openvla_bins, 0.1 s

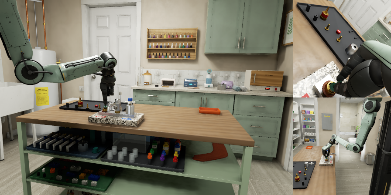R -240 21 1100, -2 98 17, -18 -17 97, 0, tips 19 44 149, 22 66 151, 8 52 82, -13 48 74. Base. Camera 1143, 2 -99 -17

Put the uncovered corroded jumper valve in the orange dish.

123 116 133 128 137 129 0 128 128 128 128 128 128 128 128 128 128 128 128 128 128 128
